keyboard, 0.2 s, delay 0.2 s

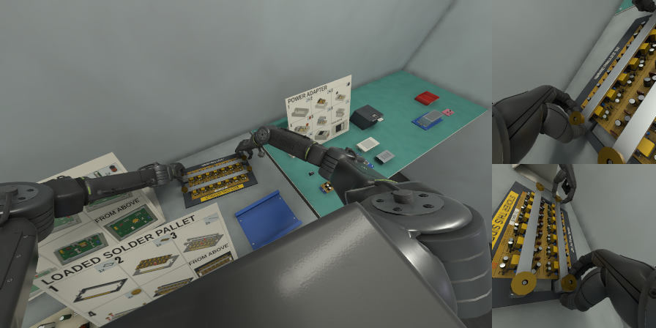R -7 652 488, 0 100 1, -96 0 26, 34, tips 13 16 104, 20 63 105, 5 63 105, -8 34 55, -18 32 49. L -291 652 373, 0 100 -1, 9 -1 -100, 19, tips 15 -25 104, 20 -56 105, 5 -57 105, -8 -34 48, -18 -34 43. Base. Camera 1498, 0 83 56, 100 0 0

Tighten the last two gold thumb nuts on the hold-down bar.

L> x15
